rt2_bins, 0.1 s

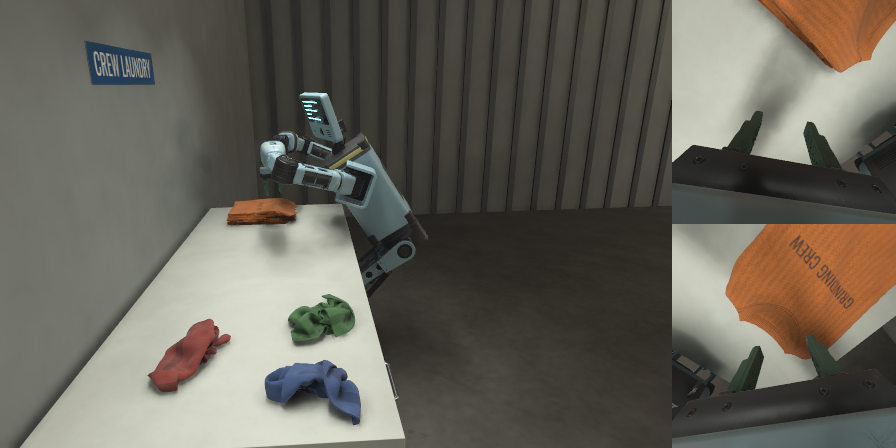R 448 -131 1000, 1 0 -100, 87 -50 1, 61. L 451 133 1001, 0 0 -100, -87 -49 0, 58. Base. Camera 76 2244 1489, 4 -95 -29, -100 -3 -2

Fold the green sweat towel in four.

0 128 128 128 128 128 128 114 128 128 128 128 128 128 120 125 136 128
